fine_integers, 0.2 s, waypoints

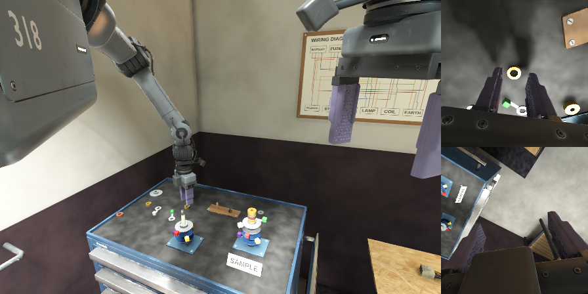R 387 -64 455, 0 0 -100, 0 -100 0, 94. L 259 579 39, 0 0 -100, 30 -95 0, 35. Base. Camera 149 -244 542, 28 90 -33, 95 -31 -3
38657,-6439,45484,-31416,3,4,9400,25866,57874,3942,-31052,-4723,0,3528,0,0,0

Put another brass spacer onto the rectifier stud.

38662,-6450,45411,-31415,4,5,9400,25675,57935,1542,-31041,-4727,-9,3129,-22,-13,-8
